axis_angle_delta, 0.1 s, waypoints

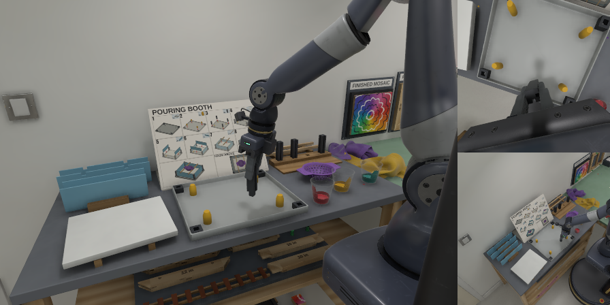R 400 225 132, 17 11 -98, 57 -82 0, 22. Base. Camera -234 516 443, 89 -31 -34, -35 -94 -4

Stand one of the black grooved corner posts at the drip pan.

position: -1.2 4.3 0.1; rotation: 0.01 0.01 1.00 13.1; gripper: 0.0
base: 0.0 0.0 0.0
